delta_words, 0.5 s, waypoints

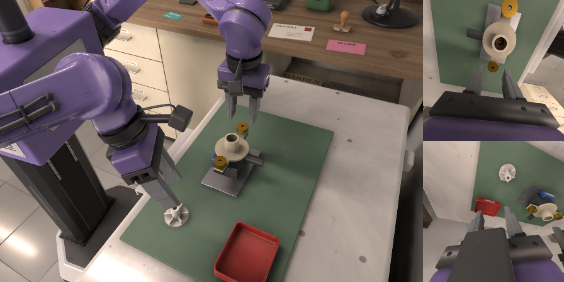R -92 416 302, 33 94 -9, -2 10 99, 46. L 45 449 522, 0 100 0, -91 0 41, 40. Camera 582, -4 71 70, 100 5 0

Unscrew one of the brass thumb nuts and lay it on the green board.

R right 0 tipaway 22 cw 63 tipright 6 L right 1 down 37 cw 14
